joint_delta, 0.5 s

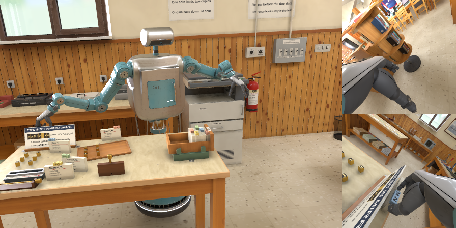R joints -21 26 85 94 18 -78 36, 32 -768 92, 16 -5 -99, -26 -96 0, 32, tips 15 14 124, 15 79 126, 6 44 74. L joints -29 62 47 136 49 -90 51, 345 470 220, 0 0 -100, -85 -52 0, 96, tips 15 12 123, 21 -106 124, 4 -106 125. Torso joints 347. Base. Camera 1729 -584 631, -89 36 -30, 39 92 -5

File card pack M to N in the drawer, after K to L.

R500500501500501500499488t500508500i500491500m501500500 B500500500
